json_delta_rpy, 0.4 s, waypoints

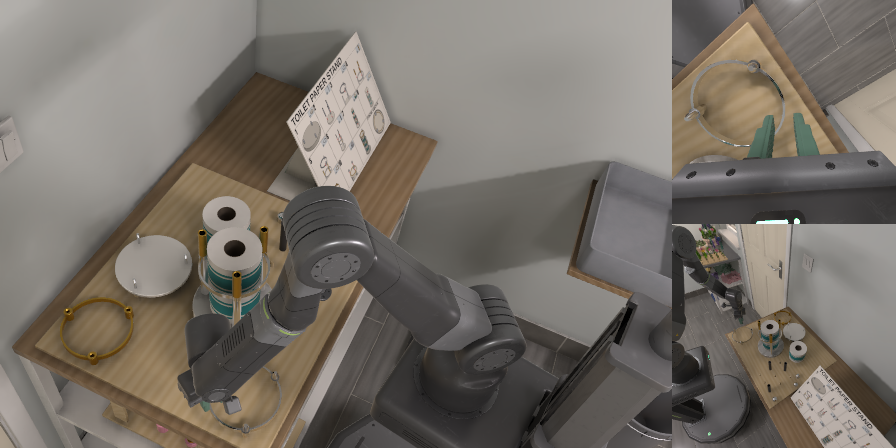R 425 282 848, 0 0 -100, 36 93 0, 22. Base. Camera 39 702 2066, 27 -58 -76, -83 -54 11

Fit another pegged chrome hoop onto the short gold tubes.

{"arm": {"position": {"x": 1.4, "y": -2.1, "z": -70.7}}, "base": {"forward": 0.0, "left": 0.1, "turn_left": 0.0}}
